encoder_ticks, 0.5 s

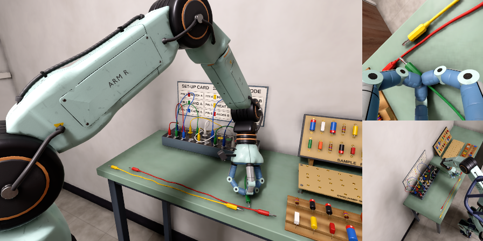R joints 10 43 87 -20 62 -32, 430 -165 10, -39 -26 -88, 73 50 -47, 2, tips 0 -10 129, 8 2 133, -7 2 133. Torso joints 231. Base. Camera -65 -344 428, 71 61 -34, 64 -76 -3
2162,2536,3043,1825,2757,1682,2,0,-10,129,8,2,133,-7,2,133,231,0,0,2048

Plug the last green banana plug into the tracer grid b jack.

2164,2505,3046,1829,2783,1670,0,0,-6,128,-5,-3,123,6,-3,123,231,0,0,2048
